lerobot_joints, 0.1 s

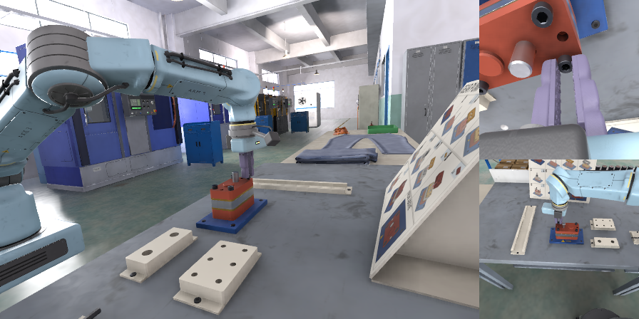R joints -86 -64 -107 79 -90 96 -131, 362 -520 97, 0 0 -100, 99 -16 0, 11. Torso joints 499. Camera -171 -785 237, 87 46 -18, 45 -89 -8
{"j1.pos": -86.3, "j2.pos": -64.4, "j3.pos": -106.7, "j4.pos": 79.0, "j5.pos": -90.3, "j6.pos": 95.9, "j7.pos": -130.6, "grip.pos": 15, "t1.pos": 499.3}

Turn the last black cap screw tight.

{"j1.pos": -86.3, "j2.pos": -64.4, "j3.pos": -106.5, "j4.pos": 79.3, "j5.pos": -90.5, "j6.pos": 95.9, "j7.pos": -114.1, "grip.pos": 0, "t1.pos": 499.2}
